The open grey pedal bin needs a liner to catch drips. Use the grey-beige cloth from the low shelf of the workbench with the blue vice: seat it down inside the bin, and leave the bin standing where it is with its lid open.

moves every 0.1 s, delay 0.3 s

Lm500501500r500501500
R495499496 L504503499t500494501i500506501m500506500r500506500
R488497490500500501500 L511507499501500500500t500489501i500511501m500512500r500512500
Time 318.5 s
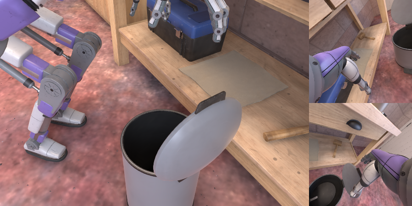C543 R518556364500600500597500476096t515488623i521606624m504606625r487607622e437543334 L499602472500600500403500524096t515512623i521394624m504394625r487393622e417578518

R479496482500501502500 L519512498502500499500t500488501i500512501m500512500r500512500
R472495476501501502500 L524516497502501498500t500487500i500512500m500512500r500512500
R465494471501501503500 L530519497503501497500t500496500i500502500m500501500r500506500
R460492467501501503500 L537520497503501495500t500486500i500507500m500504500r500506500
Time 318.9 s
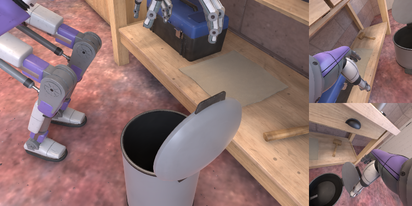C543 R514555361499600500597501476096t515488623i521606624m504606625r487607622e435542333 L502604472500600501403500524085t515503624i521404626m504403625r488403622e419579518

R461492467501501503500e446466486 L538518498503501494500t500496500i500503500m500505500
R463491469501501503500e454480495 L536514499503501493500m500505500
R467493473501501503500e468502504 L532509501503502491500t500503500
R468494473500501503500e474515508 L530504502502502490500i500501500m500501500
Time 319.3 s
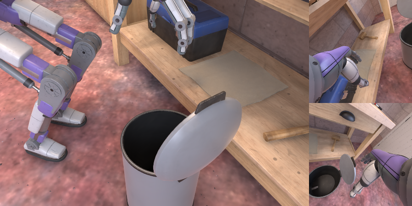C543 R502553351496600501597504475096t515488623i521606624m504606625r487607622e418534326 L513611471504600504403502525069t515494625i521411626m504409625r488411622e427581515

R468495474500501503500 L526500504502502489500
R472495477500501503500 L520496505501501490500
R479497482500501503500 L514495504500501492500
R489499490
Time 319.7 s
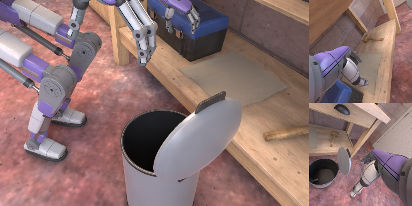C543 R487549339493600502596507474096t515488623i521606624m504606625r487607622e402532326 L528615471515599508405512527063t515492625i521414626m504414625r488414622e435582514

hold
R500500500500500501500
L500500500
hold
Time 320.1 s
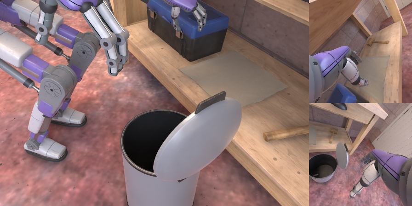C543 R478548331491600503596510473096t515488623i521606624m504606625r487607622e397538329 L534613472526596509407522529063t515492625i521415626m504414625r488414622e436582514

R500501500 L500501500
R500506500e500504500 L500506500e499506498
R501513500e501512499 L500513500e498514496
R501520499e502520499 L500521500e498522495
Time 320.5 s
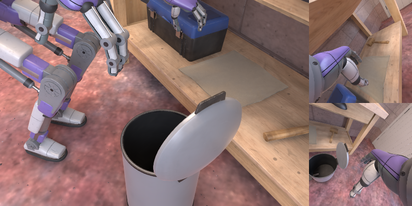C543 R478548332490599503596510473096t515488623i521606624m504606625r487607622e397537329 L534613472526596509407522529063t515492625i521415626m504414625r488414622e436582514

R501524499e502525500 L500524500501500500500e498525495
R500529500500500501500e502529501 L500529500e497526494
R500528500e502529501 L500528500e497525495
R500524500e502527501 L500525500e498524496
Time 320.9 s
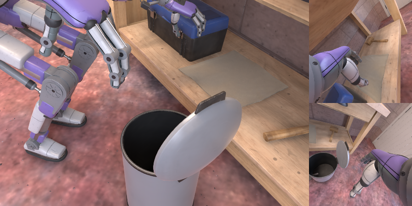C543 R479554331490599503596511473096t515488623i521606624m504606625r487607622e397542329 L534620472526596509407522529063t515492625i521415626m504414625r488414622e435587513

R500519500e503524500 L500518500e500523498
R500520500e503524500 L500520500e499523498
R500521500e503525500 L500521500e499523498
R500521500e502525501 L500522500e499522497
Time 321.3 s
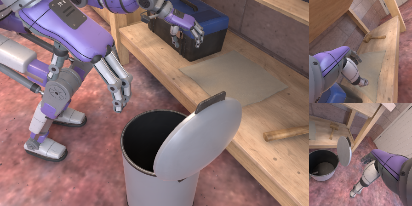C543 R479565331489599502596511473096t515488623i521606624m504606625r487607622e398554329 L534631472526596509407522529063t515492625i521415626m504414625r488414622e434597511

R500520500e502524501 L500519500e499521497
R500519500500500499500e501522501 L501518500e499519497
R500519501e500522502 L500519500e499519497
R499518500e500520501 L500518500e498517497
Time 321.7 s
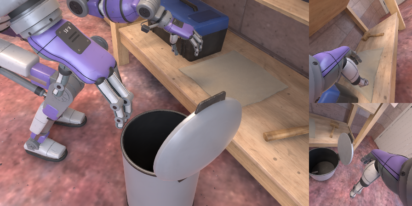C543 R479574331489599503596511473096t515488623i521606624m504606625r487607622e399564329 L534639472526596509407522529063t515492625i521415626m504414625r488414622e434607510

R499516500e501518501 L500516500e498516497
R499512500e501513500 L500511500e498513496
Re500505500 L500505500e498507497
Le498501498
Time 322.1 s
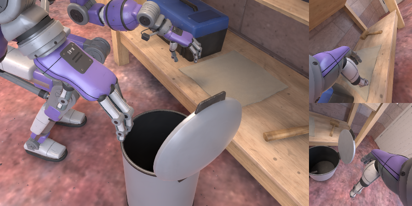C543 R478581331490599503596510473096t515488623i521606624m504606625r487607622e400573330 L534647472526596509407522529063t515492625i521415626m504414625r488414622e434614509

hold
hold
hold
L510501504499502501500
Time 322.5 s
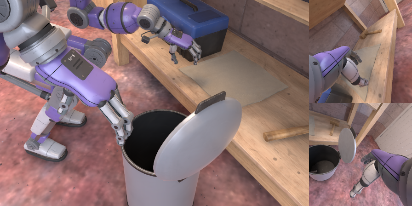C543 R478583331490599502596510473096t515488623i521606624m504606625r487607622e400576330 L534649472526596509407522529063t515492625i521415626m504414625r488414622e433618508

L520502509498503503500
L531503513497504505500
L539504515496503506500
L548507516497500506500
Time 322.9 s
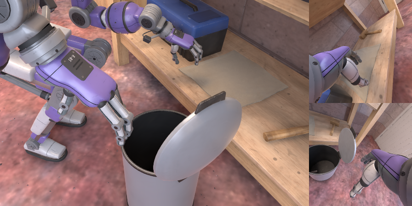C543 R478583331490599503596510473096t515488623i521606624m504606625r487607622e400576330 L537649473525596508407522530063t515492625i521415626m504414625r488414622e435617509

L551509514497496506500
L555513510498490506500
L553517505499485506500
L550519501499484505500
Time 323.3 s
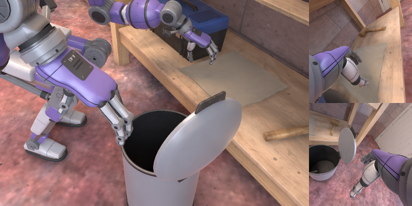C543 R478583331490599502596510473096t515488623i521606624m504606625r487607622e399576330 L551651478518598504407516532063t515492625i521415626m504414625r488414622e452616515

L544520500498484505500
L535519500498486504500
L529518500498488504500e532486483
L523516500498490503500e528485492
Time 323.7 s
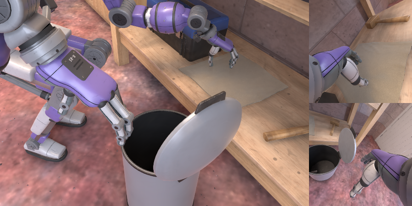C543 R478583331490599502596510473096t515488623i521606624m504606625r487607622e400576330 L575659482507600503401507512063t515492625i521415626m504414625r488414622e473614505

L518513501498492502500
L509507500
L503503500
hold
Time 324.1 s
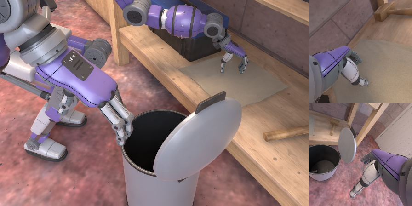C543 R478584331490599502596510473096t515488623i521606624m504606625r487607622e400576330 L586666482501600500400501496063t515492625i521415626m504414625r488414622e488608497

hold
L500507500
L500513499
L499515499
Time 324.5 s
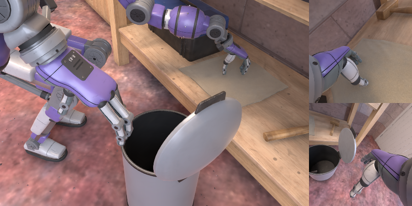C543 R478583331490599503596510473096t515488623i521606624m504606625r487607622e400576330 L588667482500600499400500493063t515492625i521415626m504414625r488414622e491606496

L499513500
L500511500
L500509500
hold
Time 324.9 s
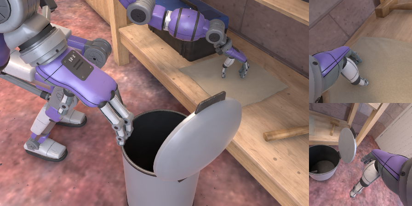C543 R478583331490599502596510473096t515488623i521606624m504606625r487607622e400576330 L587672482500600499400500493063t515492625i521415626m504414625r488414622e491606495

Lt500497500i500498500
Lm500498501
Lt500496500
Li500497500m500497501
L498506500t501495500
L498505500i500501499m500502500r500503500
Lt500494500i500504500m500505500r500505500
Lt500494500i500505500r500505500
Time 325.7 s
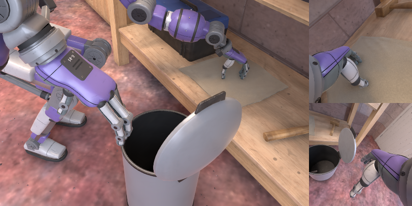C543 R478583331490599503596510473096t515488623i521606624m504606625r487607622e400576330 L588673482501600499400501493063t515494624i521415626m504416625r488414622e492605494

Lt500494500i500505500m500505500r500505500
Lt500494500i500505500m500505500r500505500
Li500505500m500505500r500505500
L498505501t501494500i500505500m500504500r500505500
Li500505500m500504500r500505500
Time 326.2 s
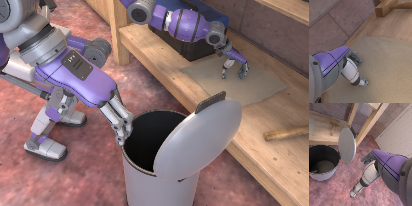C543 R478583331490599503596510473096t515488623i521606624m504606625r487607622e400576330 L588673482501600499400501493057t515491624i521419625m504419625r488420622e492605494

Lt501494500i500505500m500504500r500505500
Li500505500m500504500r500505500
Lt500494500i500505500m500504500r500505500
Li500505500m500504500r500505500
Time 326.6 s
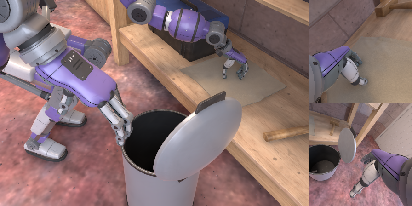C543 R478583331490599503596510473096t515488623i521606624m504606625r487607622e400576330 L588673482501600499400501493049t515488624i521424625m504424625r488426622e492605494

Lt500494500i500505500m500504500r500505500
Li500505500m500504500r500505500
Lt500494500i500505500m500504501r500505500
Lt500494500i500506500m500504501r500505500
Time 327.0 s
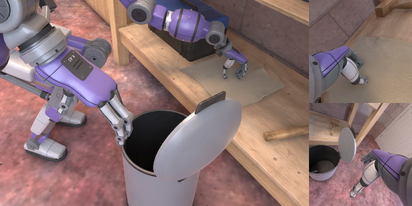C543 R478583331490599503596510473096t515488623i521606624m504606625r487607622e400576330 L588673482501600499400501493042t515485624i521429625m504428625r488433622e492605494

Lt501494500i500506500m500505500r500505500
Lt501494500i500506500m500505500r500505500
Lt501494500i500507500m500505500r500505500
Lt500494500i500507499m500505500r500505500
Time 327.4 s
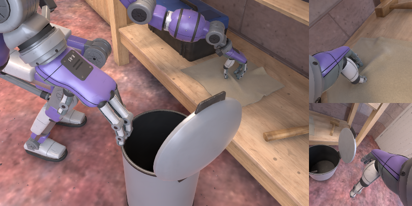C543 R478583331490599503596510473096t515488623i521606624m504606625r487607622e400576330 L588673482501600499400501493033t514481624i521434626m504433625r488439622e492605494

Lt500493500i500507499m500505500r500505500
Lt500493500i500507500m500505500r500506500
Lt500492500m500505500r500506500
Lt500491499i500506499m500505500
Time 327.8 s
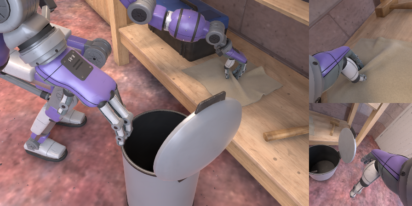C543 R478583331490599503596510473096t515488623i521606624m504606625r487607622e400576330 L588673482501600499400501493022t515477625i521441626m504439625r488445622e492605494

Lt501491499i500507498m500505500
Lt501492499m500505500
Lt501498500i500504499m500505500
Lm500505500
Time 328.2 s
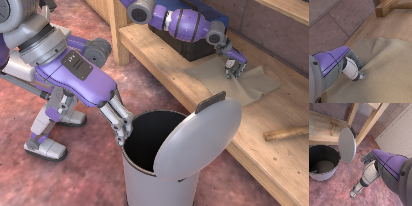C543 R478583331490599503596510473096t515488623i521606624m504606625r487607622e400576330 L588673482501600499400501493010t514471625i521448626m504445625r488452622e492605494

Lt501489498m500502499
Lt502477493i499510496m501504497
Lt504466486i498516492m501508495
Lt504465485i498518491
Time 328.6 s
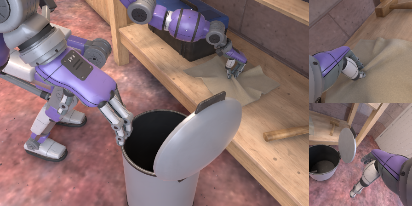C543 R478583331490599503596510473096t515488623i521606624m504606625r487607622e400576330 L588673482501600499400501493003t515468625i521451625m504450625r488453622e492605494

L498505500
hold
L498503500i498519491m500510495
L498494500
L497483498
L495471493501501499500t504466485m503509496
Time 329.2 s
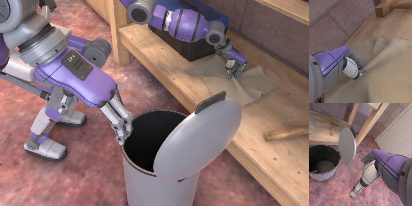C543 R478583331490599503596510473096t515488623i521606624m504606625r487607622e400576330 L588673482501600499400501493001t514466625i520450625m504450625r488453622e492605494

L492465486502502499500
L488464477503503499500i496520490e491505506
L484466470503504499500i496521490m501510494e492505505
L481470468504504499500e491505499
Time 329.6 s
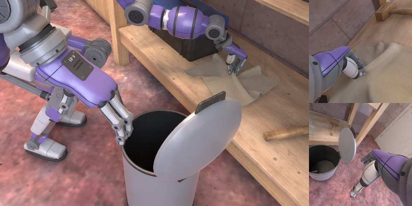C543 R478584331490599503596510473096t515488623i521606624m504606625r487607622e400576330 L586664480502600500400502494000t516464625i523450626m503451625r488453622e489607496

L482475468503504499500e494504497
L484480472503503499500e498501501
L487485479502503499500e499501502
L492491487501502499500
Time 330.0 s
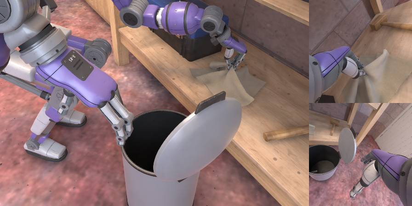C543 R478583331490599503596510473096t515488623i521606624m504606625r487607622e400576330 L580651468504600505400504499000t516464625i522450626m504451626r488453622e485610497

hold
hold
hold
hold
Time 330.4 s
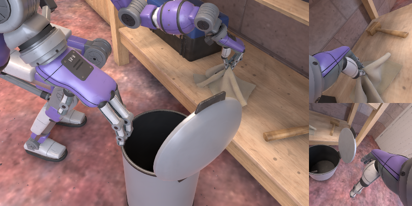C543 R478584331490599503596510473096t515488623i521606624m504606625r487607622e400576330 L575646461506600507400506503000t516464625i522449626m504451626r488453622e484611497

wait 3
L495494491501502499500
L489486482501503498500
L483479472501505497500e501499501
L480475469501506497500e503498502
